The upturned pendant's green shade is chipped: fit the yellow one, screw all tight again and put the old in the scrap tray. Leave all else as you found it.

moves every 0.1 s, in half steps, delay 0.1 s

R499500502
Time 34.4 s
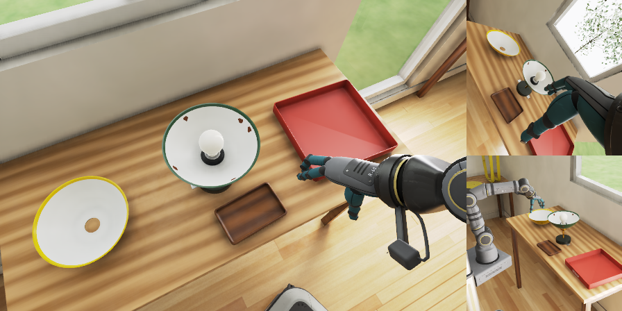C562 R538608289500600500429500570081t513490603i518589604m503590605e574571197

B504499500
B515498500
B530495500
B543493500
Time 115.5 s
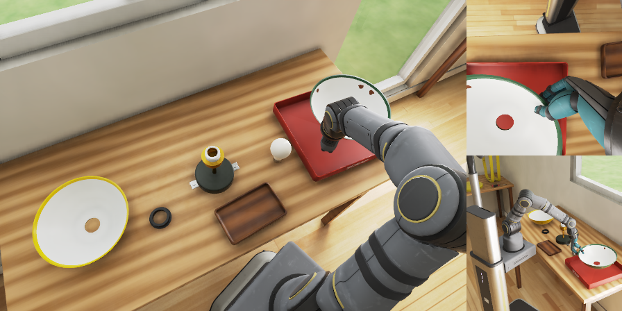C562 R573673358536559573474581447000t513533604i520547605m508545606e562581274

hold
hold
hold
hold
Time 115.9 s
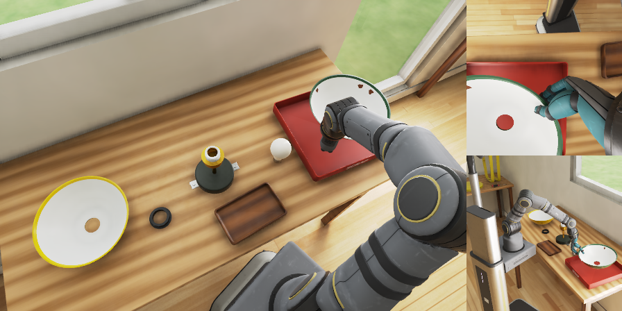C562 R573673358536558573474581447000t513533604i520547605m508545606e562581274

R500496500
Rm497489494
hold
hold
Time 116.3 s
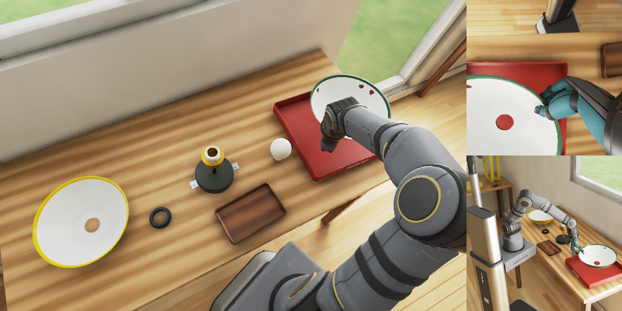C562 R573673358536559573474581447000t513533604i520547605m508545606e562581274

R498506499
R498516499
R498536499502500499500
R499550498
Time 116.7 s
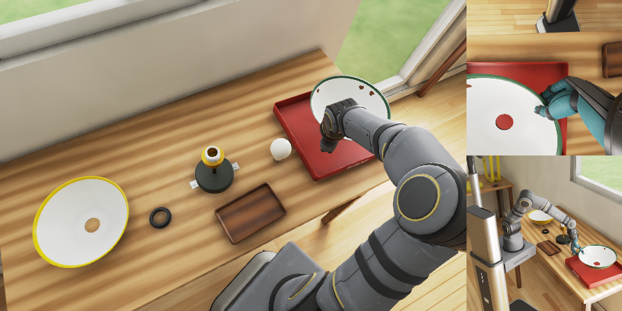C562 R573676358536558573474581448000t513533604i520547605m508545606e563582276

R497558497500500500500
R499552498496500501500
R498540499493500502500
R500528500493500502500
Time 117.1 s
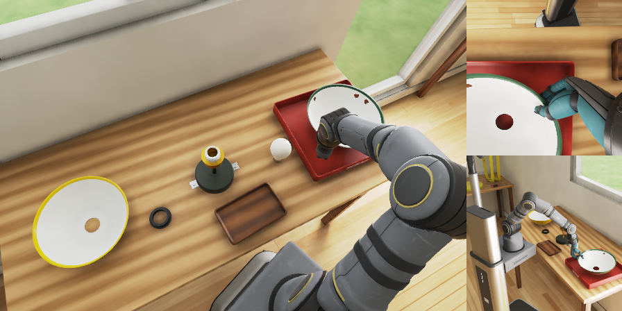C562 R573685358535560571473580446000t513533604i520547605m508545606e565585280

hold
hold
R498500499500500500500
hold
Rt500511496i499496499m496489493
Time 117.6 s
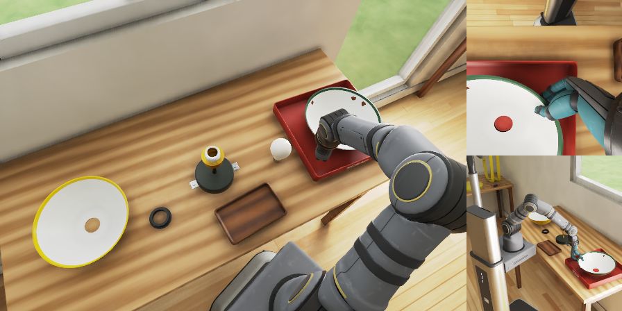C562 R573687358535563570472578444000t513533604i520547605m508544606e566587282

hold
R498500499500500500500t500506498i500498499m499495497
R498498499t501500500i500500499m505501501
Rt500499500i500501500m506503502
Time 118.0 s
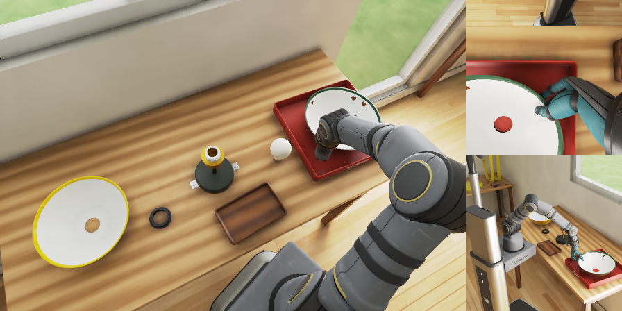C562 R572687358534563570472578444001t514532604i520547605m505544605e566587282

Rt500498500i500502500m504503501
R498496499t499498500i500502500m502503500
R498496499t499497500i500503500m501503500
R499496498t499492500i500509500m500511499
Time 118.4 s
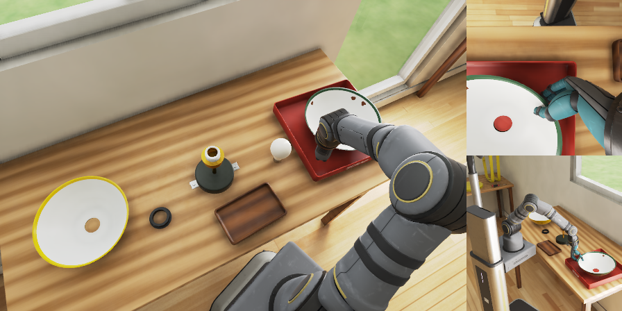C562 R572687357535563570472578444006t513530604i521550605m508548606e566586281

R499496498t500491500i500511500m499512499
R497490495i500507500m499509500
R493478488i499502500m498503500
R487460478t500498500
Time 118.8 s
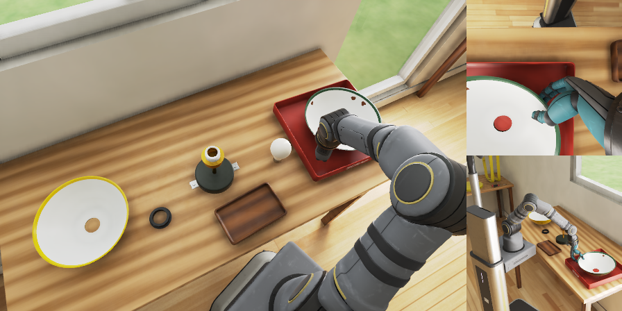C562 R572684356535562570472578444024t513522604i520559605m507558605e565585280

R482442468
R464428465500514500500i500499500
R437422471498538499500m499500500
R405418477498566501500
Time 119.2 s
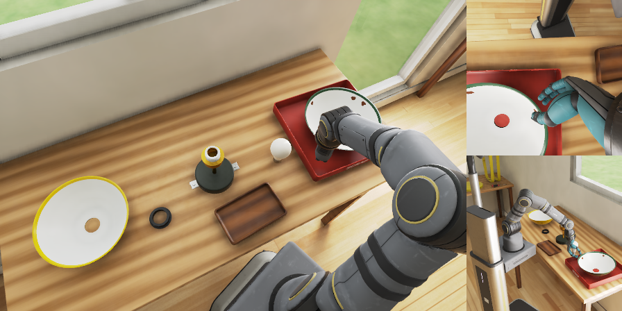C562 R567675351539562567468578446024t513521604i520558605m506558605e559578272

R376412483498588501500
R359408485499604502500
R351408485500612500500e453504529
R346416486500614500500
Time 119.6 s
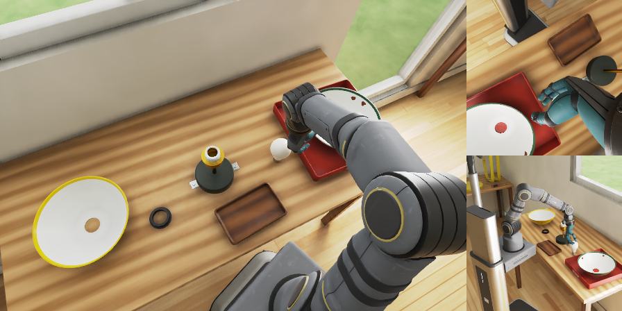C562 R547660347568563537444577470024t513521604i520558605m505558605e548576273

R343426485499616502500
R341440484499616502500
R337454483499618502500
R335470481500616500500
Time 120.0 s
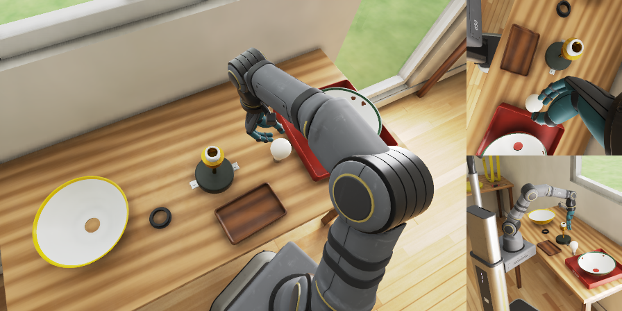C562 R520649342576564487437577511024t513521604i520558605m505558605e540581283

R335482481500614500500
R338494479499614502500
R340506478499614502500
R343516477499614502500
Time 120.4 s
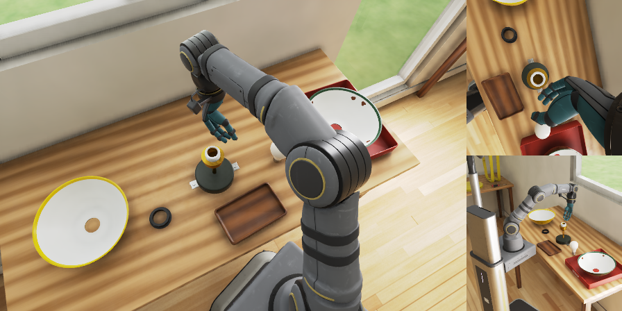C562 R489647337547564439461577551024t513521604i520558605m505558605e529589292

R343528475502614501500e445538520
R348538474502614501500
R352550473502614501500
R354562471501614502500
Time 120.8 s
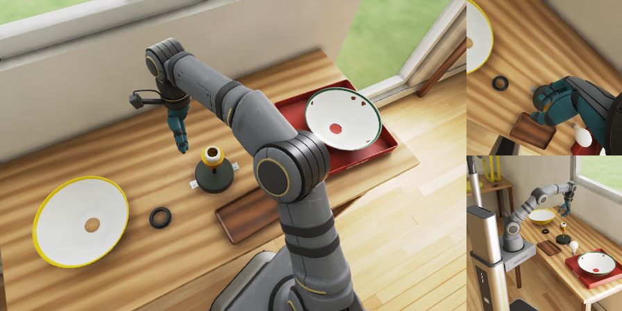C562 R465652332507565424495576564024t513521604i520558605m505558605e519595294

R357572470502614501500
R365576470502610501500
R377572471502600501500
R401564476502578501500
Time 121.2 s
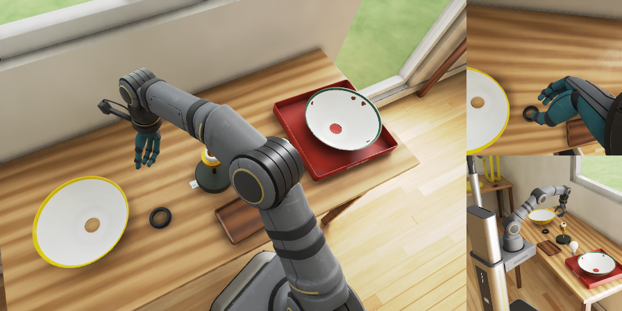C562 R440664328461565435535576555024t513521604i520558605m505558605e511598293

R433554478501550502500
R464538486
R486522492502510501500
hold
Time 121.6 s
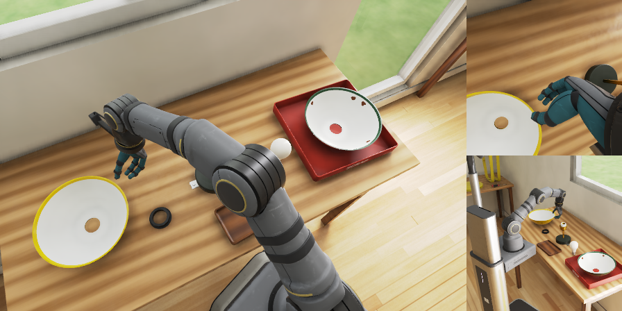C562 R431672325448565445545576547024t513521604i520558605m505558605e506600291

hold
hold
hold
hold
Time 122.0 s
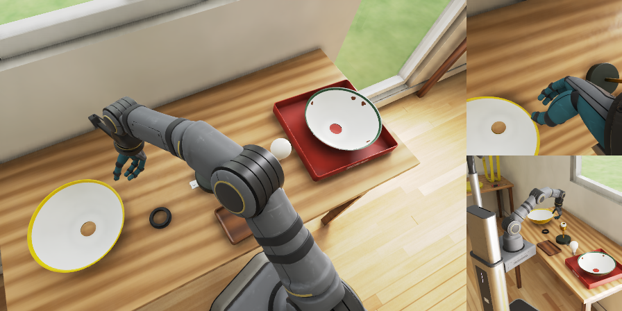C562 R431672325447566446546575547024t513521604i520558605m505558605e506600291

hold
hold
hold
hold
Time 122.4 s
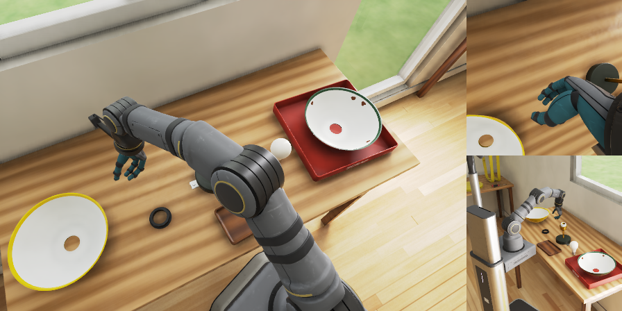C562 R431672325447566446546575547024t513521604i520558605m505558605e506600291

R493502494
R484508483
R466522466
R453534452
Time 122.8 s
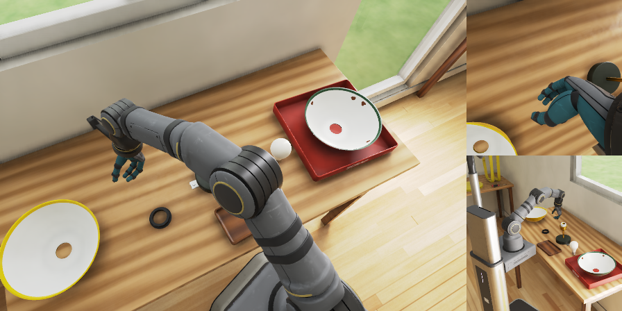C562 R428673322447566446546575547024t513521604i520558605m505558605e505600290

R449546451
R456552457
R467550468
R476546475
